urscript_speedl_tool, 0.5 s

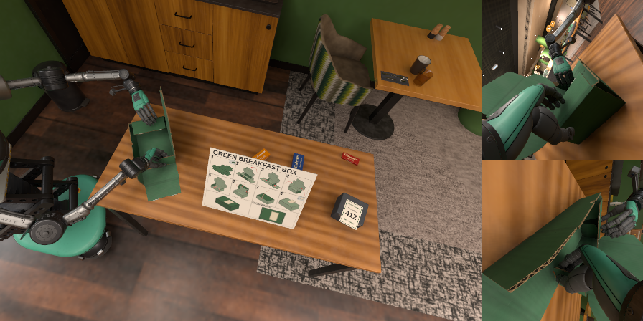R -278 1040 542, 64 75 14, -37 14 92, 0, tips 15 41 124, 23 55 126, 4 52 124, -13 50 122, -28 50 109. L -363 981 752, 47 85 -23, -20 36 91, 53, tips 15 -13 124, 21 -82 125, 4 -80 125, -12 -81 122, -28 -83 109. Base. Camera 1065, 8 87 48, 100 -9 0

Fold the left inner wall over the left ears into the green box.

speedl(in_tool([0.000, 0.000, 0.000, 0.00, 0.00, 0.00]), a=5) # right
rq_move(255) # right
set_thumb([0.000, 0.000, 0.000]) # right
set_index([0.000, 0.000, 0.000]) # right
set_middle([0.000, 0.000, 0.000]) # right
set_ring([0.000, 0.000, 0.000]) # right
set_little([0.000, 0.000, 0.000]) # right
speedl(in_tool([-0.001, -0.007, 0.040, -0.43, -0.15, 0.05]), a=5) # left
rq_move(117) # left
set_thumb([0.000, 0.000, 0.000]) # left
set_index([0.002, 0.005, 0.001]) # left
set_middle([0.000, 0.000, 0.000]) # left
set_ring([0.000, 0.000, 0.000]) # left
set_little([0.000, 0.000, 0.000]) # left
set_base([0.000, 0.000, 0.000])
